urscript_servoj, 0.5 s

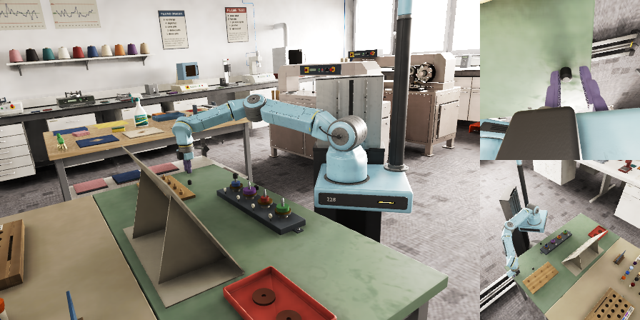R joints -67 -76 -118 56 -89 91 -51, 43 -680 17, 0 0 -100, -64 -76 0, 28. Torso joints 525. Base. Camera 1317 25 481, -90 -32 -29, -31 95 -8
servoj([-1.1667, -1.3199, -2.0619, 0.9839, -1.5503, 1.5867, -0.8850])
rq_move(156)
set_torso([0.525])
set_base([0.000, 0.000, 0.0000])

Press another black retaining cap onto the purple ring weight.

servoj([-1.1674, -1.3207, -2.0623, 0.9822, -1.5504, 1.5869, -0.8947])
rq_move(255)
